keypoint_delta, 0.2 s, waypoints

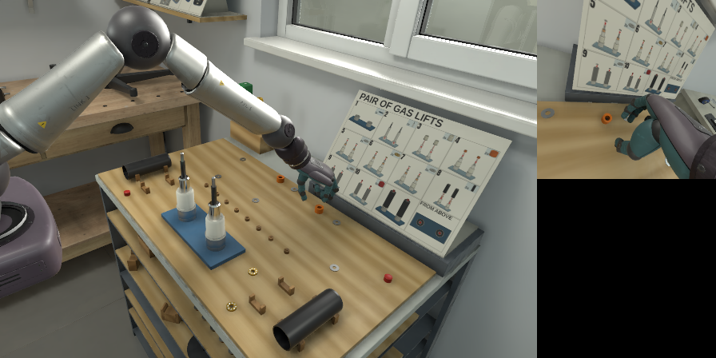R 149 541 811, 0 100 9, 99 -1 11, 38, tips 15 21 124, 24 73 125, 6 74 125, -10 40 66, -21 39 60. Base. Camera 629, 2 52 85, 100 -5 0

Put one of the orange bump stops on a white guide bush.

R525519541495501477503502485t500500500i500500500m500500500r500500500l500500500 B500500500
